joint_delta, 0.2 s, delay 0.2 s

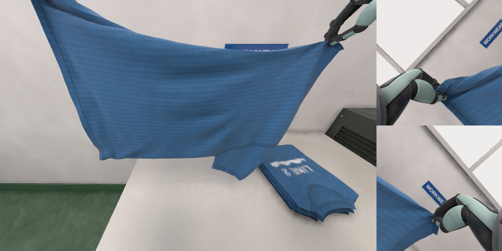R joints 93 71 -9 95 104 -125 71, 519 -333 564, 49 0 -87, 87 1 49, 0, tips 15 38 102, 19 47 104, 7 44 104. L joints 148 85 -84 82 116 -80 49, 519 295 650, 57 -9 -82, -81 12 -58, 0, tips 13 -34 105, 18 -43 106, 3 -38 105. Torso joints 207. Base. Head 0 22. Camera 175 0 551, 85 0 -53, 0 -100 0

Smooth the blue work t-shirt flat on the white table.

R458516520547509509519500t504533477i497476486m497489493 L505530486557486515524500t507456469i496530481m502515490 B500500500
